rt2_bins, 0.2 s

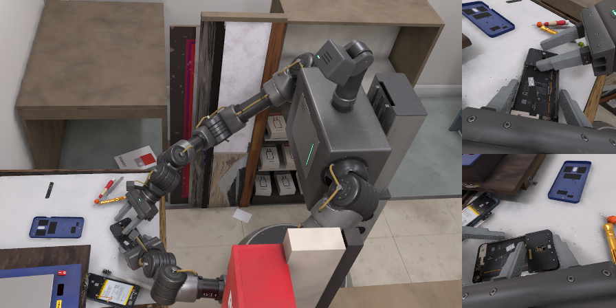R 689 79 26, 67 36 -65, 47 -88 0, 49. L 651 150 16, 38 -71 -60, -88 -48 0, 74. Camera 560 943 1300, -15 -66 -73, -99 12 9

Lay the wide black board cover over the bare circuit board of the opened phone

0 128 128 126 128 128 128 108 128 128 128 128 128 128 96
